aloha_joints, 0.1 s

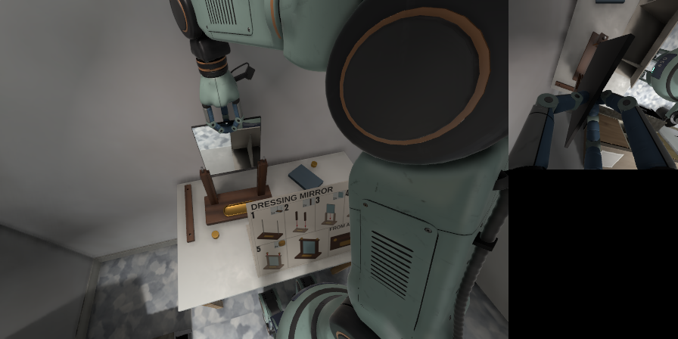R joints -19 12 81 -5 82 -152, 447 138 413, -5 -7 -100, -99 14 4, 0, tips 0 -14 143, 5 2 143, -4 2 143. Torso joints 258. Base. Camera 45 188 758, 58 -18 -80, -30 -96 0
[-0.338, 0.216, 1.421, -0.096, 1.433, -2.653, 0.00, 0.000, -0.014, 0.143, 0.005, 0.002, 0.143, -0.004, 0.002, 0.143, 0.258, 0.000, 0.000, 0.000]

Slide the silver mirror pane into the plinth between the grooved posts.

[-0.329, 0.221, 1.495, -0.089, 1.349, -2.658, 0.22, 0.000, 0.010, 0.127, -0.027, -0.015, 0.110, 0.026, -0.015, 0.111, 0.258, 0.000, 0.000, 0.000]
